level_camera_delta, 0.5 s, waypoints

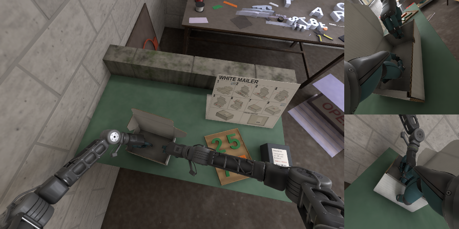R -15 829 140, -23 97 12, -91 -25 33, 18, tips 15 30 124, 23 63 125, 6 64 124, -10 42 60. L -188 868 188, 0 100 0, -99 0 -17, 0, tips 33 -78 95, 28 -111 121, 5 -40 64, -10 -38 59. Base. Head -5 66. Camera 1738, 0 91 41, 100 0 0

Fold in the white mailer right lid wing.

R505471497499503499524t500488500i500512500m500511501r500499506 L498513495499500506500t500499500i499510504m500500500r500500500
